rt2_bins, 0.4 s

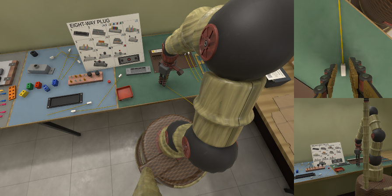R 364 -144 41, 0 0 -100, -38 93 0, 26. Base. Camera 28 161 736, 37 -20 -91, -47 -88 0

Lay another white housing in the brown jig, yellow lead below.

0 128 128 117 129 128 129 220 128 128 128
